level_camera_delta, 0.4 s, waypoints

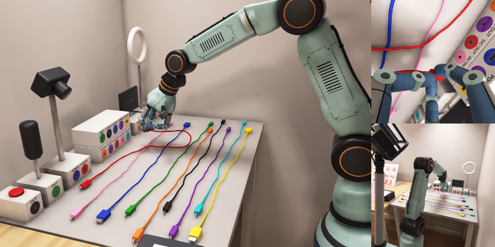R -127 378 991, -45 88 18, -81 -48 32, 4, tips 0 -6 133, 12 4 145, -12 4 145. Base. Camera 446, -1 35 94, 100 2 0

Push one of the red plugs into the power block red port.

R448522466500494500496t500503499i482493489m517493490
